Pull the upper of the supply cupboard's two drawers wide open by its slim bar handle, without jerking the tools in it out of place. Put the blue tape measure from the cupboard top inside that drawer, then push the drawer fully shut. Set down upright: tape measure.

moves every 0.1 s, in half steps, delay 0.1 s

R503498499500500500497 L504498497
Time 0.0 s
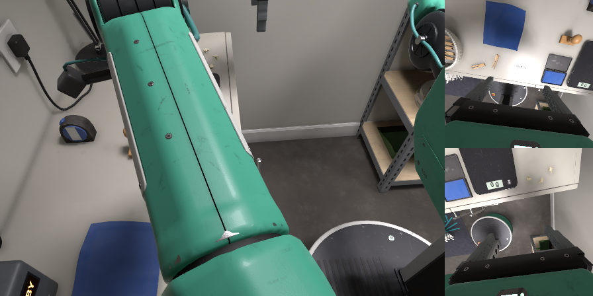C551 R514596429499600500496500600110e597550471 L476592324500600499496501600110e513549240

R504506500502498501500
R507522504504496504491 L501498498
R510548507511492510500
R514576512514486512494 L503498499
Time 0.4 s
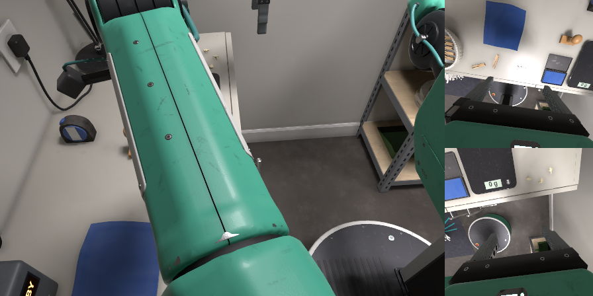C551 R514600430497600502494497600099e597553472 L476592324501600499496501600110e513549240

R516594508516482512500e519544512
R514602503515480510495
R513602497513480506500
R510604494511480505496
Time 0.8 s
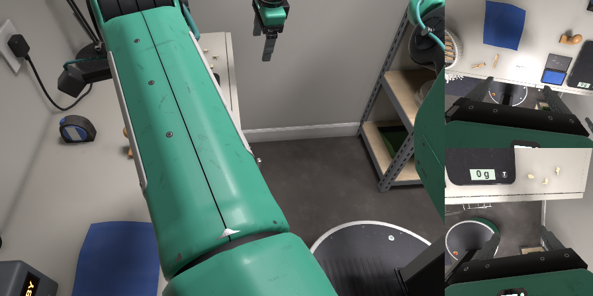C551 R517621431488598513481485597088e601561474 L476592324501600499496501600110e513550240

R509608491509480504500
R508606488507480504497
R505604485505480503500
R505604480505480503496
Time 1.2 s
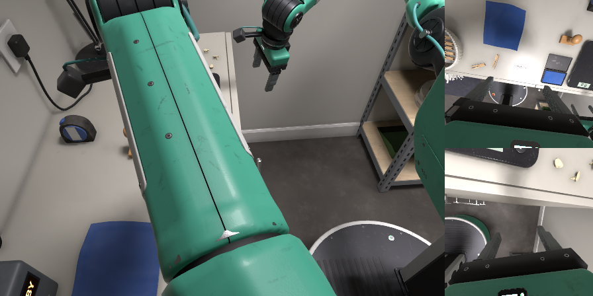C551 R518646430483597517467478592081e598566475 L476592324501600499496501600110e513550240

R506604474507478504500
R509600469509476504496
R508600462508476506500
R509596455510476507496
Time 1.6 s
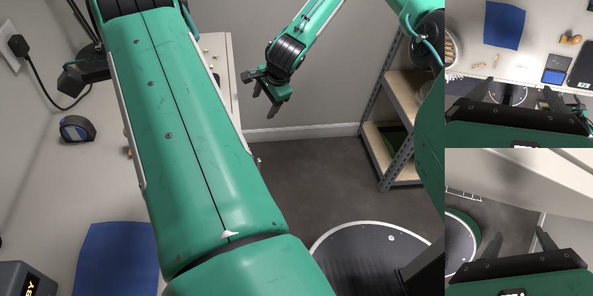C551 R519669424478596519452473583073e592582477 L476592324501600499496501600110e513550240

R510592449511476510500
R509586442513476511496
R510584436514474512500
R511580429513472513496
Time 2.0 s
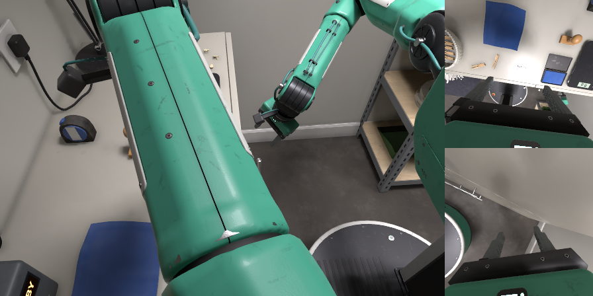C551 R521690412468592522440462570065e589609474 L476592324501600499496501600110e513549240

R511576428513472513500
R512572426513474513497
R513572424513474513500
R511574423513472515497e503584445
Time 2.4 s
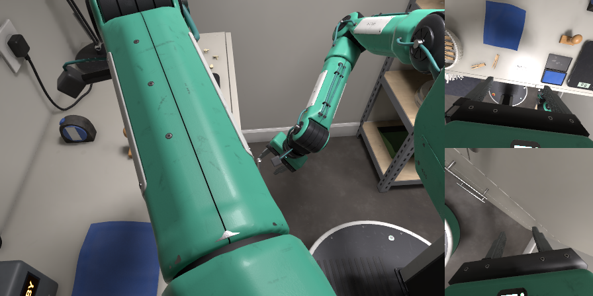C551 R523707396455586523431450552058e590634465 L476592324501600499496501600110e513550240

R510574422513470515500e500574446
R508574421513468515500
R508572421509468513500
R507570423508468511500
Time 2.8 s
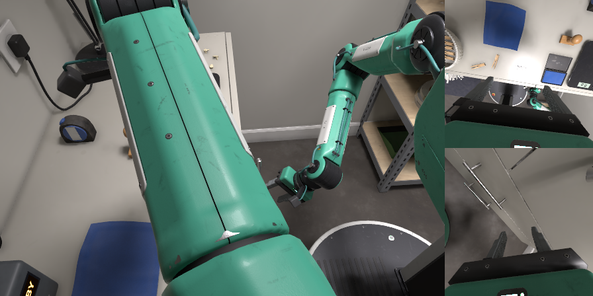C551 R525724379441578519428438530055e591652452 L476592324501600499496501600110e513550240

R504570424508466511500
R501564427504464509497
R502556434503466508500
R501548445502470505500e482520473
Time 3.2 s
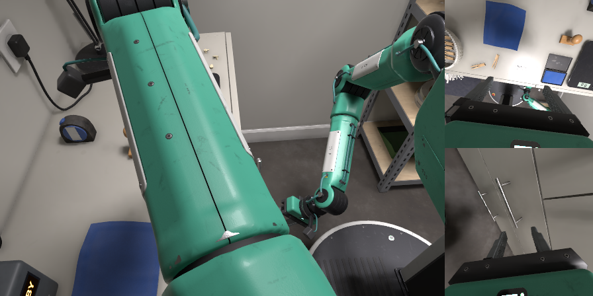C551 R525739363432573506428432508052e591662442 L476592324501600499496501600110e513549240

R501538458502476505500e483514480
R499522475501486503500
R501510485500492500500
hold
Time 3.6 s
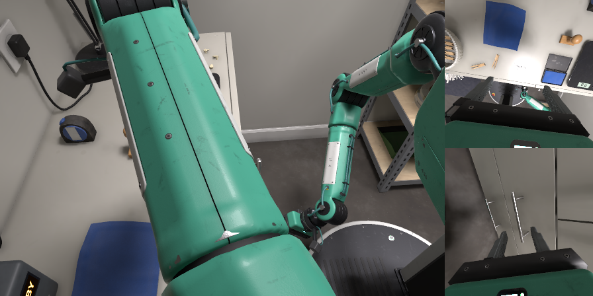C551 R525746355429571497429429497052e588666437 L476592324501600499496501600110e513550240

hold
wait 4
R502496501
hold
hold
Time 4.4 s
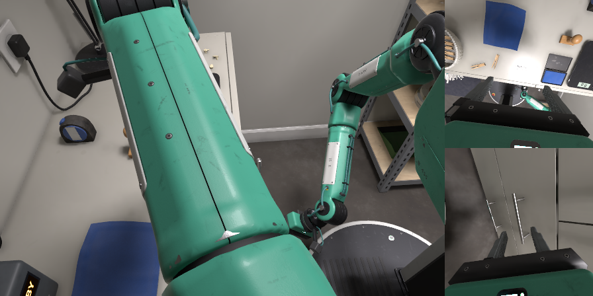C551 R525747355430571496429430496052e588666437 L476592324501600499496501600110e513550240

R499500497499500502497
R492508498
R483518498500500500494
R468530497
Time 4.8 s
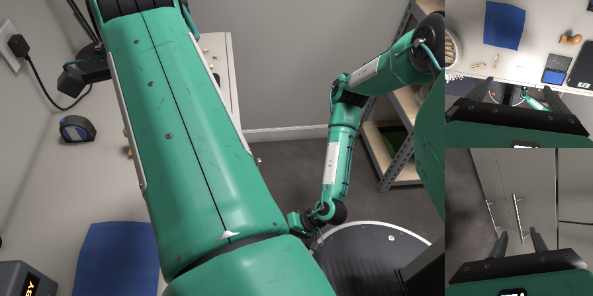C551 R525747355429571496430429496049e588666436 L476592324501600499496501600110e513550240

R456542498502502501494
R454544497
R459542497500500500497
R465534498
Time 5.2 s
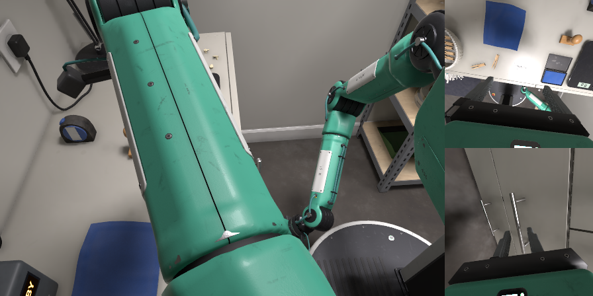C551 R516756354429570497430429496037e585670430 L476592324501600499496501600110e513550240

R473524500
R485516499
R492510498
R495504497
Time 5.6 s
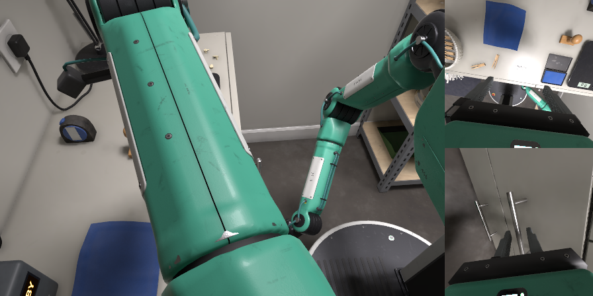C551 R510762354429571496430429496034e582672426 L476592324501600499496501600110e513550240

R498500499
hold
R502498501500500500467
hold
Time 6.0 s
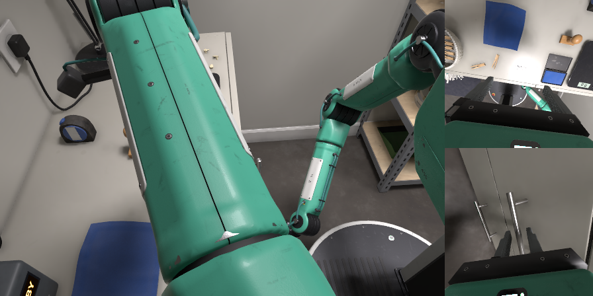C551 R509763354429571496430429496034e581672426 L476592324501600499496501600110e513550240

hold
R501498498
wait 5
R502498496
hold
hold
R508498497
R514498498
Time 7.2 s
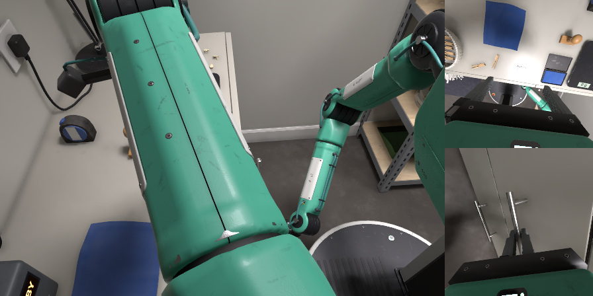C551 R509763354429571496430429496012e581672426 L476592324501600499496501600110e513550240

R523498498e504498504
R535498497
R550498498
R567498500
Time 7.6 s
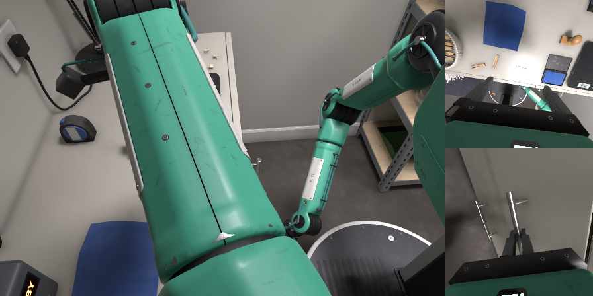C551 R510763354428570496430428496012e581672426 L475592324501600499496501600110e513549240

R582498501 L505496498
R587498501
R589498502e538494514
R593498502
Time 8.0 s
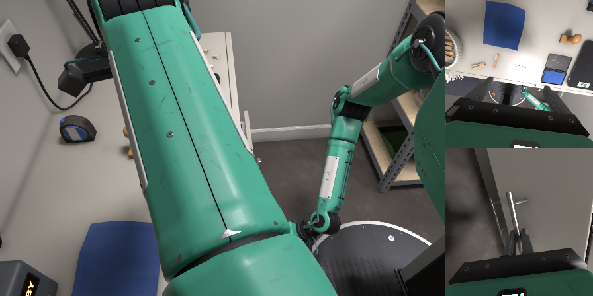C551 R526763355429570496430428496012e589671429 L476592324500600499496501600110e513549240

R601498503 L502500496
R604498502
R603496504
R601496503e542492510
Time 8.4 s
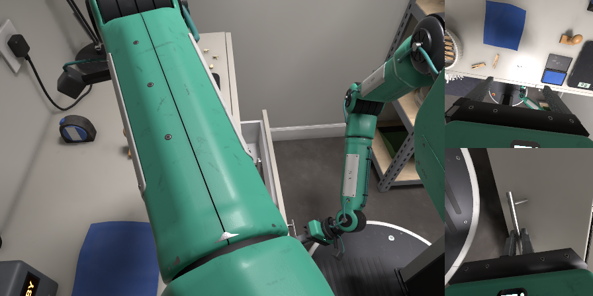C551 R546763356429570496430428496012e599670431 L476592324501600499496501600110e513549240

R603496504e540492509 L501498498
R603496504e543492508
R603496504e545492504
R603496504e546492503
